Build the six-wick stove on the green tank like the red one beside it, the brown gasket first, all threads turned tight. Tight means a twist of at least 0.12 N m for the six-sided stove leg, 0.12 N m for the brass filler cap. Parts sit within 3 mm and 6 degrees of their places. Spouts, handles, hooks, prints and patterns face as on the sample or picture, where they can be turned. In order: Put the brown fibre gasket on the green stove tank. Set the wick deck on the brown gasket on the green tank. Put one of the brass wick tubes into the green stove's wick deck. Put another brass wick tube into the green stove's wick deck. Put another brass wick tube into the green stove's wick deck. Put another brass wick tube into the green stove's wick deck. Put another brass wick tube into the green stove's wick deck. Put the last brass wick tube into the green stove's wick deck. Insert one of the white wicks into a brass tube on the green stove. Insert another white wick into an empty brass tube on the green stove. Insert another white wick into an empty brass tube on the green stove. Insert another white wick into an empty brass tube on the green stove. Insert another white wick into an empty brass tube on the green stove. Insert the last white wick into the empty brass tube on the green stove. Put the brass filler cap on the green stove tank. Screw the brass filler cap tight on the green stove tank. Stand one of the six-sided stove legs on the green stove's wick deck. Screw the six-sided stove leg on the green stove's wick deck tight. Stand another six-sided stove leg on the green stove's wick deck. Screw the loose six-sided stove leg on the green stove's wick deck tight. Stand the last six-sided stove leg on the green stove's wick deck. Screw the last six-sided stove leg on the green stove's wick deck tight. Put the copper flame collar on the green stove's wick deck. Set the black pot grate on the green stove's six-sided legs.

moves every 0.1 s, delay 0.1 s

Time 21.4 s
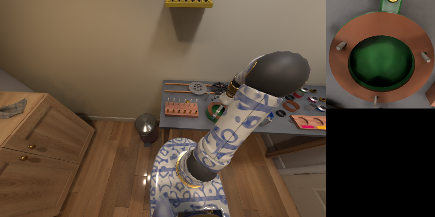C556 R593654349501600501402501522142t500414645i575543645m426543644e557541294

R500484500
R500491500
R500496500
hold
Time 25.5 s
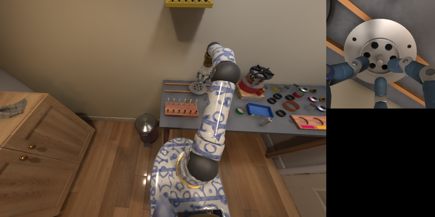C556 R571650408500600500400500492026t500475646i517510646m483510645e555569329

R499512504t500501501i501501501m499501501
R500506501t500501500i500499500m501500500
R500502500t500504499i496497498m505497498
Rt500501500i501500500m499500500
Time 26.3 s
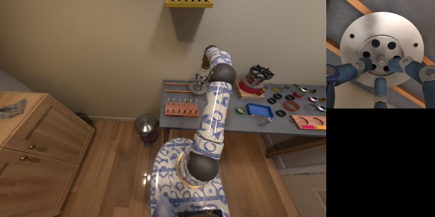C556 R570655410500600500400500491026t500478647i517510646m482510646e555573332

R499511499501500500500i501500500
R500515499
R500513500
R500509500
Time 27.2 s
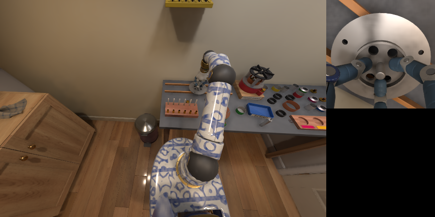C556 R570662409500600501400500491027t500479647i518511647m482510647e555574332

Rt500506500m505498500
Rt500506500i496497500m505497500
Rt500506500i496497500m505497500
Rt500506500i496497500m505497500
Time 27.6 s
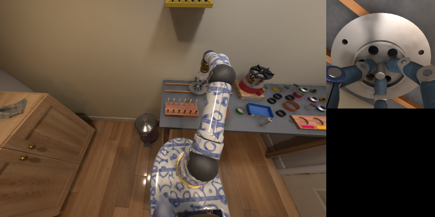C556 R570662409500600501400500491016t500485647i515509647m486508647e555574332

Rt500501499i495498500m505497500
Rt500502499i499500500m502499499
Rt500510495i490494494m511494493
Rt500519490i481489486m520488485
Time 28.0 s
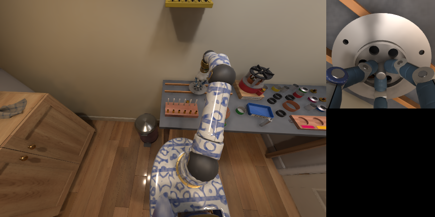C556 R570662409500600501400500491011t500487647i512507647m489507648e555574332

Rt500523486i474485480m526485479
Rm526485480
Rt500515491i481489487m519489487
Rt500514492i482490488m518489488
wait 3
R500498500
hold
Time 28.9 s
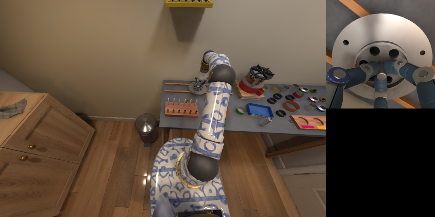C556 R570662409500600501400500491007t500490646i511506646m490506646e555574332

hold
hold
R500494499
R500487499
R501477497
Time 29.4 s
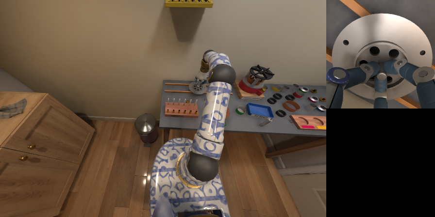C556 R570660409500600500400500491007t500490646i511506646m490506646e555574332

R502468495t500515492i480489487m520489487
R505460486500502500500t500517490i478488484m522487484
R509458476500504500500t500519489i475487482m524486482
R514466462499505500500t500520488i474486481m526485481
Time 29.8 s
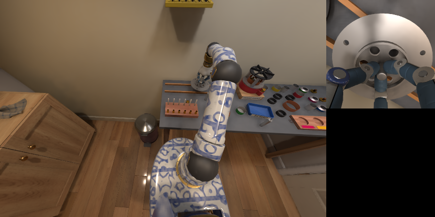C556 R571646405500600501400501493007t500490646i511506646m490506646e555567328

R518476452499507501500
R522488445500508501500i475486481
R523496442500508500500
R523500440499509500500
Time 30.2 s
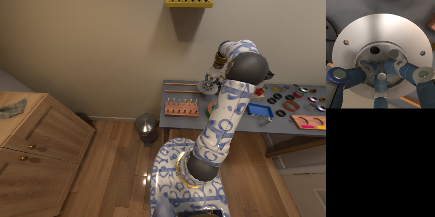C556 R579638385500600501400500503007t500490646i511506646m490506646e556552312

R522501441499509500500
R522504443499508500500
R521507447499508500500
R517511457499506500500
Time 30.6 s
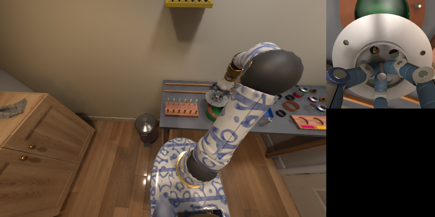C556 R589640361500600501401500516007t500490646i511506646m490506646e555541296

R512514468499505500500
R507514482
R503511493
R501506498
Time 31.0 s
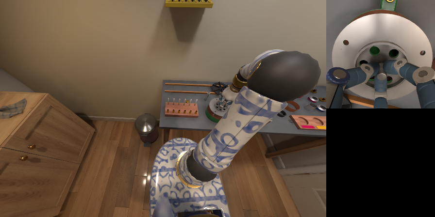C556 R593645349500600501402500522007t500490646i511506646m490506646e555539290

hold
hold
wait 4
R500500500
hold
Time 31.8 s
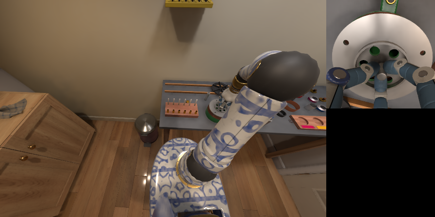C556 R593646349500600500402500521007t500490646i511506646m490506646e556539291

hold
hold
R500500500
R500502501500501500500
R500504501500501499500
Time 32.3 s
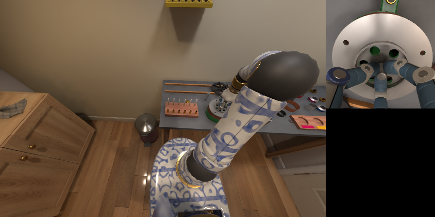C556 R593647349500600501402500522007t500490646i511506646m490506646e556539291

R500505500
R500505500
R500504500
R500504500
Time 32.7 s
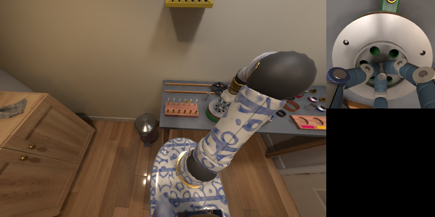C556 R593649349501600500403501522007t500490646i511506646m490506646e556540292

R500504500
R500504500
R500504500
R500504500
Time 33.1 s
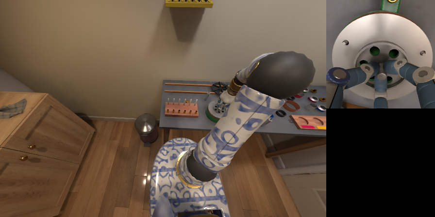C556 R593651349501600500403501522007t500490646i511506646m490506646e557541293

R501504500
R500503500
hold
R500499500
hold
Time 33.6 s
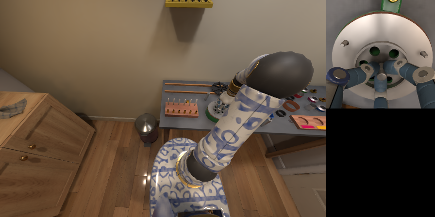C556 R593653349501600500403501522007t500490646i511506646m490506646e557541294

hold
Rt500519489i474487481
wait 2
R500500499t500511495i485492491m516492491
Rt500501499i498499499m502499499
Rt500499500i501500500m499500500
Rt500499500i501501500m499501500
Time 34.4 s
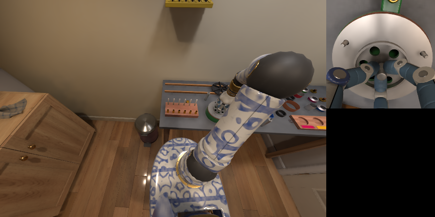C556 R593653349501600501403501522009t500489647i512507646m489507647e557541293

Rt500498500i501501500m499501500
Rt500498499i502501499m498501499
Rt500493499i505503499m496502499
Rt500494500i504503500m496502500
Ri503502501
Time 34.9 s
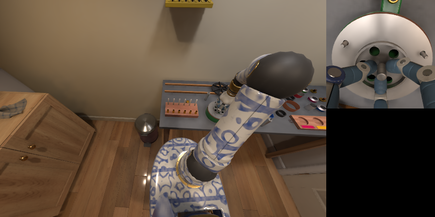C556 R593653349501600500403501522017t500484646i515509645m486508646e557541293

Ri500500501
R500497500
R500493500
R499487500
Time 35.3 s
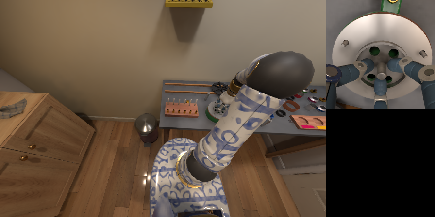C556 R593652349501600501403501522022t500481646i517510647m484509647e557541293

R498482500
R492481500
R480485498
R466492497t500499500i501501500
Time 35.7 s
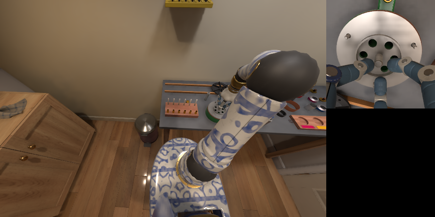C556 R591645349501600501403501522022t500481647i516509647m484509647e555539290

R453498496500500501500
R446503496
R443507495m499501500
R447510495
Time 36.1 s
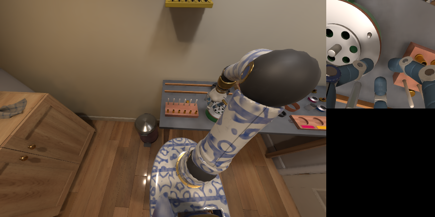C556 R571645348501600501403501522023t500481647i517510647m483509647e547536285

R457512496
R470513498499500502500
R484512499
R493509499500500501500
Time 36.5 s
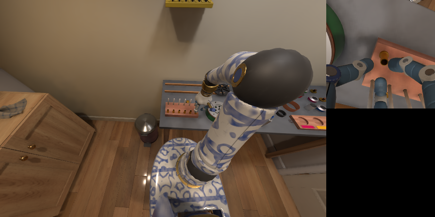C556 R555650346500600500403500523024t500480647i517510647m483510647e542535284

hold
R500501500
hold
hold
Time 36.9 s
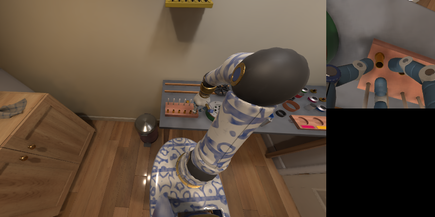C556 R554652346500600500403500523024t500480647i517510647m483510647e542535285

hold
R501504500
R501509500
R501512500
R500512500
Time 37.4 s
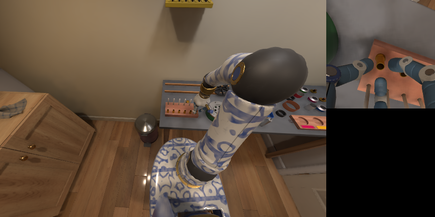C556 R554654346500600500403500523024t500480647i517510647m483510647e543535286

R500507500
hold
hold
Rt500503500i498498500m503498500
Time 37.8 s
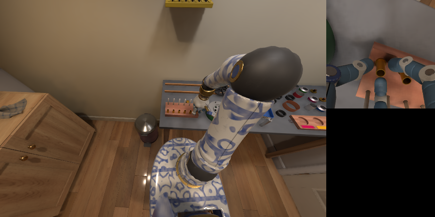C556 R554657346500600500403500522024t500480647i517510647m483510647e544536288

Rt500505500i496497500m504497500
Rm504497500
Rt500505500i496498500m505497500
Rt500505500i495498500m505497500
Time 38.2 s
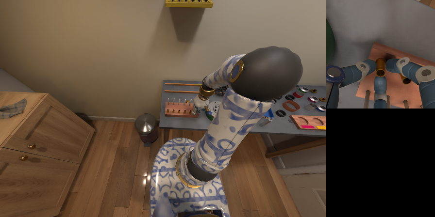C556 R554657346500600500403500523015t500485647i514508647m486508647e544536288

Rt500505500i495498500m505498500
Rt500503500i495497500m505497500
Rt500503498i496497497m505498497
Rt500507496i491494494m510494494
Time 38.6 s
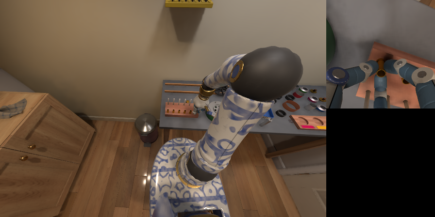C556 R554657346500600500403500523009t500488647i512507648m489506648e544536288

Rt500511493i486492490m514492490
Rt500511494
Ri487493492
hold
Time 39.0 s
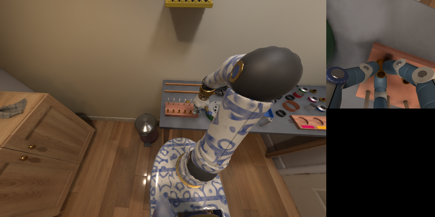C556 R554657346500600500403500523007t500489646i510505646m490506647e544536288

Ri488494493
hold
R500499500
R500495500
R500490500
R502484500
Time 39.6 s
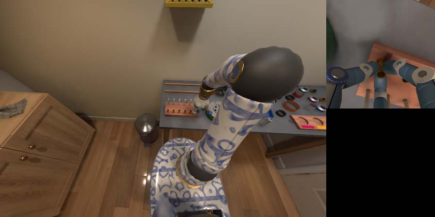C556 R554655346500600500403500523007t500489646i511506646m490506646e544536288

R506480500
R516478501500502500500
R528477502500503500500
R541477504500504500500
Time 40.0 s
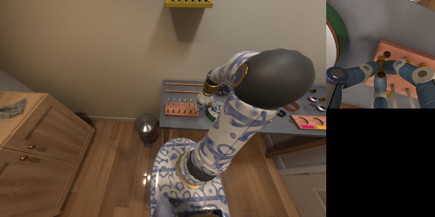C556 R559647346500600501403500524007t500489646i511506646m490506646e543535283

R551478505499504500500i487495493m514491491
R556479505499505499500
R556482505500505499500
R553489505500505499500
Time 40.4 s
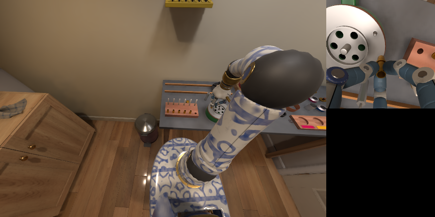C556 R580638348500600500405500531007t500489646i510507646m489505646e547535284

R547498504500504500500
R535509504500503500500
R523517502t500508496i491493495m513495493
R511517501t500509496i491491494m515496493
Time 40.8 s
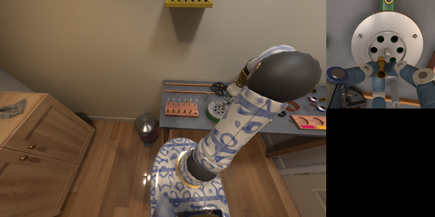C556 R597639350499600500406499535007t500489646i509508646m489503646e555539290

R504512501i490490493m516496492
R501506500t500506497i494492496m511499495
R500502500500501499500
Ri492492495
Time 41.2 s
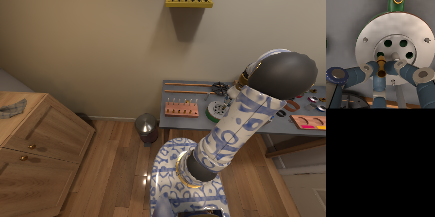C556 R600643350500600500407500535007t500489646i511507646m490504646e558541292

R499500500
hold
R500502501
R500504501499500501500
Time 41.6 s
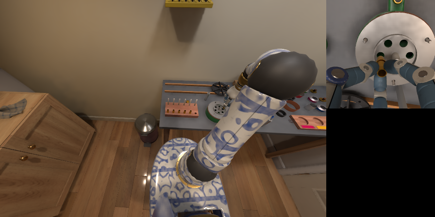C556 R600643350500600500407500536007t500489646i512507647m491505646e557541292

R501506501498500502500
R501506501
R501505501
R500505501
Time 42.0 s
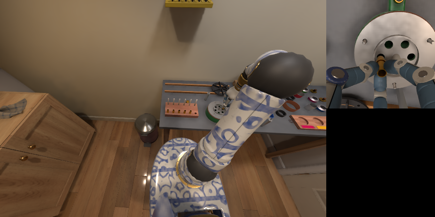C556 R600646351499600498407499536007t500489646i512507647m491505646e559542294

R500505501
R500505500
R500505500
R500506500
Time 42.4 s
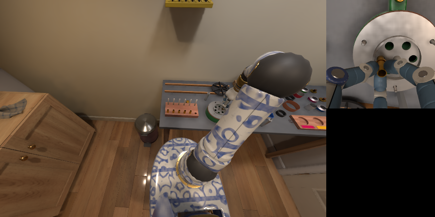C556 R600648351499600498407499536007t500489646i512507647m491505646e560542295

R500506500i490493494m509499496
R500505500
R500505500
R500504500
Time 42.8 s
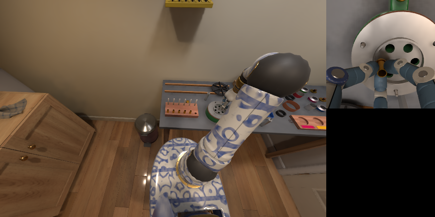C556 R600651351499600498407499536007t500489646i512507647m491505646e560543296

R500502500499500501500
R500500500500500500500t500507497i488492493m511497495
Rt500508496
hold
